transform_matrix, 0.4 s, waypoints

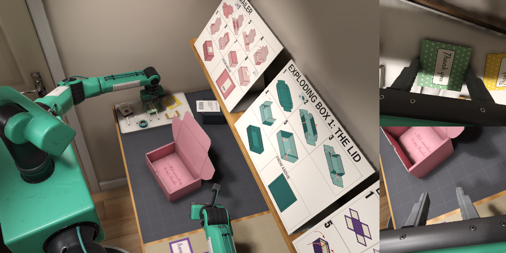R 499 -81 162, 15 62 -77, 90 -40 -15, 45. L 592 580 21, -1 0 -100, 100 -6 -1, 75. Base. Camera 141 -590 1335, 32 56 -76, 89 -46 4
right matrix: 0.400 0.904 0.148 0.499 0.673 -0.400 0.622 -0.081 0.622 -0.149 -0.768 0.162; gripper: 0.045
left matrix: 0.059 0.998 -0.007 0.592 0.998 -0.059 -0.001 0.580 -0.001 -0.007 -1.000 0.021; gripper: 0.075
base: 0.000 0.000 0.000

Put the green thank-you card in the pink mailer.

right matrix: 0.400 0.904 0.148 0.499 0.673 -0.400 0.623 -0.081 0.622 -0.149 -0.768 0.162
left matrix: 0.059 0.998 -0.006 0.589 0.998 -0.059 -0.001 0.575 -0.001 -0.006 -1.000 0.096; gripper: 0.073
